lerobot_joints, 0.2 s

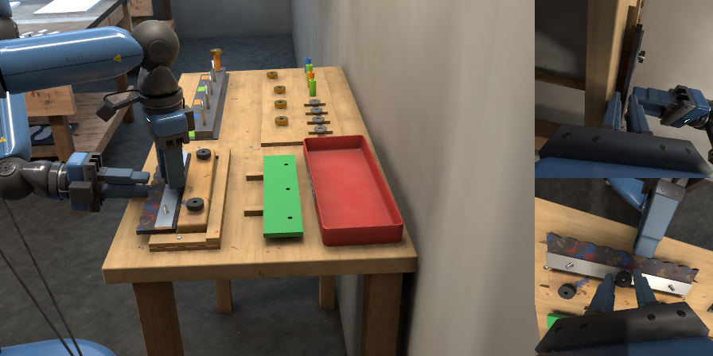R joints -41 30 60 0 -90 -4, 480 137 48, -1 0 -100, -72 70 1, 35. L joints -51 -13 73 -95 -71 30, 419 134 23, 93 35 -10, 10 3 99, 15. Torso joints 797. Base. Camera 928 -584 492, -31 82 -48, 94 33 -4
{"right_j1.pos": -41.3, "right_j2.pos": 30.5, "right_j3.pos": 59.8, "right_j4.pos": 0.3, "right_j5.pos": -90.5, "right_j6.pos": -4.4, "right_grip.pos": 37, "left_j1.pos": -50.6, "left_j2.pos": -13.4, "left_j3.pos": 72.8, "left_j4.pos": -94.6, "left_j5.pos": -70.9, "left_j6.pos": 30.3, "left_grip.pos": 16, "t1.pos": 796.7, "forward.pos": 0.0, "left.pos": 0.0, "turn_left.pos": 0.0}

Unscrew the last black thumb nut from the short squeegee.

{"right_j1.pos": -41.2, "right_j2.pos": 30.1, "right_j3.pos": 60.4, "right_j4.pos": 0.4, "right_j5.pos": -90.5, "right_j6.pos": 24.5, "right_grip.pos": 37, "left_j1.pos": -50.7, "left_j2.pos": -13.4, "left_j3.pos": 72.8, "left_j4.pos": -94.6, "left_j5.pos": -70.9, "left_j6.pos": 30.3, "left_grip.pos": 16, "t1.pos": 796.7, "forward.pos": 0.0, "left.pos": 0.0, "turn_left.pos": 0.0}
